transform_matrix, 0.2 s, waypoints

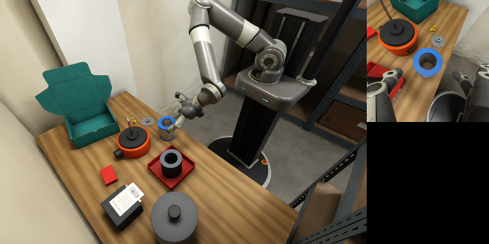R 476 -186 144, 31 -53 -79, -86 -51 1, 125, tips 0 -75 176, 30 121 160, 0 73 178, -30 125 157. Base. Camera 885 342 811, -46 -52 -72, -76 65 1
matrix: 0.401 -0.863 0.307 0.476 -0.677 -0.505 -0.535 -0.186 0.616 0.007 -0.787 0.144; gripper: 0.125; thumb: 0.000 -0.075 0.176; index: 0.030 0.121 0.160; middle: 0.000 0.073 0.178; ring: -0.030 0.125 0.157
base: 0.000 0.000 0.000

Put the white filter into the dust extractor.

matrix: 0.401 -0.863 0.307 0.480 -0.678 -0.505 -0.534 -0.190 0.616 0.006 -0.787 0.136; index: 0.030 0.126 0.156; middle: 0.000 0.074 0.178
